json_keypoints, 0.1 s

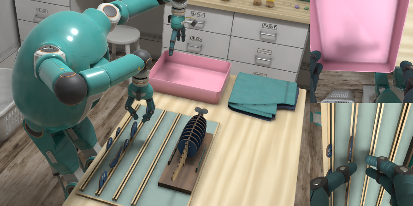R 386 -182 120, 1 1 -100, 98 19 1, 13, tips 0 -16 145, 12 14 146, -12 14 147. L 373 287 189, 0 0 -100, 0 -100 0, 126, tips 0 75 145, 12 -74 147, -12 -74 147. Base. Camera 830 -1384 1062, -25 78 -57, 94 33 4
{"right": {"points": [385.0, -183.0, 240.3, 370.4, -184.6, 120.1, 402.4, -178.4, 120.5], "thumb": [0.0, -15.5, 145.1], "index": [11.5, 14.1, 146.5], "middle": [-11.5, 14.3, 146.9]}, "left": {"points": [372.0, 287.1, 308.5, 372.4, 214.2, 188.5, 372.6, 360.3, 188.6], "thumb": [0.0, 75.1, 145.4], "index": [11.5, -74.0, 146.6], "middle": [-11.5, -74.0, 146.6]}, "base": [0.0, 0.0, 0.000]}

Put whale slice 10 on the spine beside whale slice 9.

{"right": {"points": [367.5, -176.4, 229.3, 351.4, -175.1, 109.2, 384.1, -173.7, 109.3], "thumb": [0.0, -15.6, 145.1], "index": [11.5, 14.2, 146.4], "middle": [-11.5, 14.7, 146.6]}, "left": {"points": [372.1, 287.4, 309.0, 372.6, 214.4, 188.9, 372.8, 360.5, 189.1]}, "base": [-0.1, 0.0, 0.000]}
